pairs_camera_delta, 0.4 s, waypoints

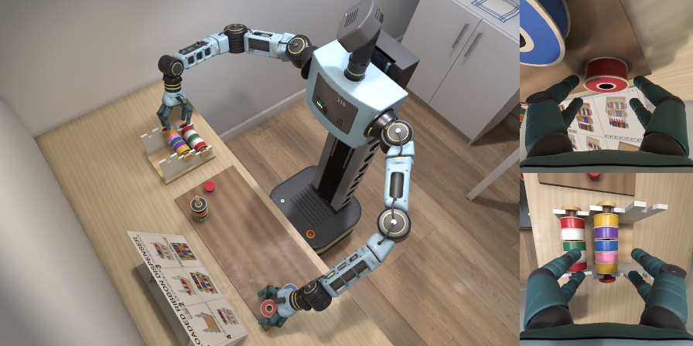R -323 -195 1442, -5 81 58, -77 34 -54, 66, tips 19 -41 131, 19 41 131, -19 41 131, -19 -41 131. L 19 448 1242, -68 39 63, 2 86 -52, 72, tips 19 44 131, 19 -44 131, -19 -44 131, -19 44 131. Base. Camera 1333, 4 -52 -86

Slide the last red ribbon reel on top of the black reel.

R: position x=+0 y=+0 z=+0 rotation rx=-0.3 ry=+0.0 rz=-0.7 grip=-1 thumb thumb_x=+0 thumb_y=+0 thumb_z=+0 middle middle_x=+0 middle_y=+1 middle_z=+0 ring ring_x=+0 ring_y=-1 ring_z=+0 | L: position x=+0 y=+0 z=+0 rotation rx=-0.1 ry=+0.2 rz=+0.2 grip=-23 thumb thumb_x=+0 thumb_y=-13 thumb_z=+0 index index_x=+0 index_y=+11 index_z=+0 middle middle_x=+0 middle_y=+11 middle_z=+0 ring ring_x=+0 ring_y=-11 ring_z=+0 | base forward=+0 left=+0 turn_left=+0.0
